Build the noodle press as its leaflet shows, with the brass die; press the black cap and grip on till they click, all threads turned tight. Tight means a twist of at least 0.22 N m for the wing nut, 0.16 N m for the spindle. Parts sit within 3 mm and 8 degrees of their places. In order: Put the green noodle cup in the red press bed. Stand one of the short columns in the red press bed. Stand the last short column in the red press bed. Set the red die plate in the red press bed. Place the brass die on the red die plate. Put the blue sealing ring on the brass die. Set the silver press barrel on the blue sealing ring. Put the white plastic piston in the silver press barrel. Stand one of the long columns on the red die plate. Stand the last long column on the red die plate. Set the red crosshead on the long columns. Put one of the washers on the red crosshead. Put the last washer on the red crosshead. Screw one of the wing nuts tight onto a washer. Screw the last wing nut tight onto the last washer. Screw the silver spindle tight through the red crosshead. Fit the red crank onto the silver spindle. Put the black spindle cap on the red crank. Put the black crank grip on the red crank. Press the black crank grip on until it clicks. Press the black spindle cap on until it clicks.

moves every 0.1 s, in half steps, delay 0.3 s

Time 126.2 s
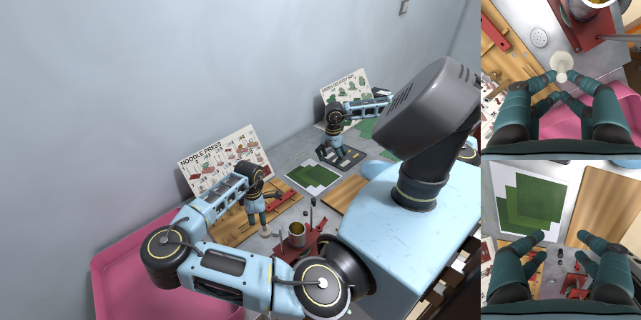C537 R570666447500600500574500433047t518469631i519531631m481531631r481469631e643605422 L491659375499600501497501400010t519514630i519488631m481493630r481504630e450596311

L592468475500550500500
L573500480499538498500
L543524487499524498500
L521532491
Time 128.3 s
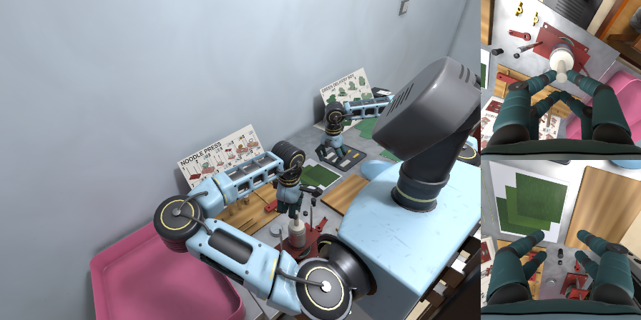C537 R570666447500600500574500433047t518469631i519531631m481531631r481469631e643605422 L515649369500600501453501412010t519514630i519488631m481493630r481504630e455591322

hold
hold
hold
L498514497
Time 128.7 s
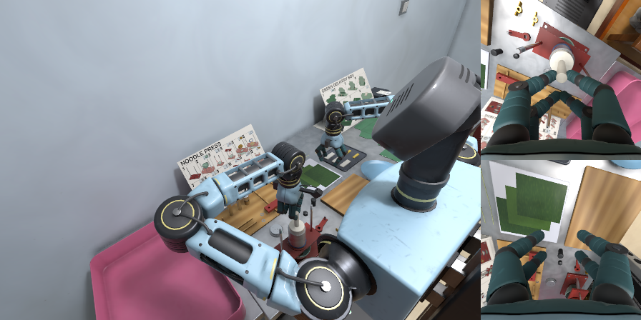C537 R570666447500600500574500433047t518469631i519531631m481531631r481469631e643605422 L515650369500600501453501412010t519514630i519488631m481493630r481504630e455592322

L498532497
L500554497e496518505
L500566497
L500562497
L500550497
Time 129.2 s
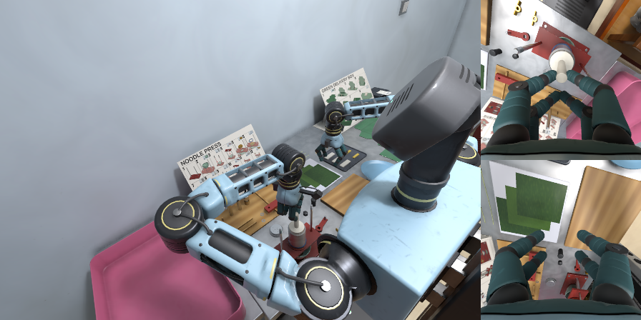C537 R570666447500600500574500433047t518469631i519531631m481531631r481469631e643605422 L515653369500600501453500412010t519514630i519488631m481493630r481504630e455594323

L500534497
L500524497
L500514497
hold
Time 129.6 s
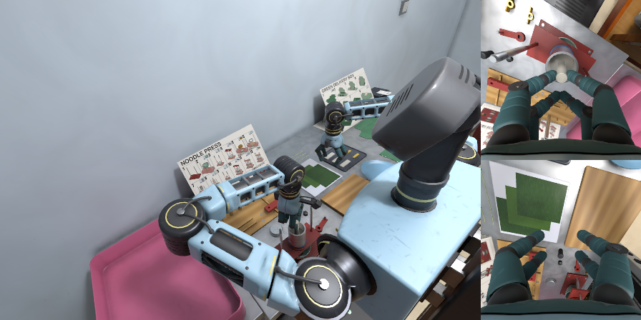C537 R570666447500600500574500433047t518469631i519531631m481531631r481469631e643605422 L515663369500600501453500412010t519514630i519488631m481493630r481504630e455597324

hold
hold
L499502498t500491497i500515494m500513494r500487493
L500500497t500497499i500505498m500505498r500495498
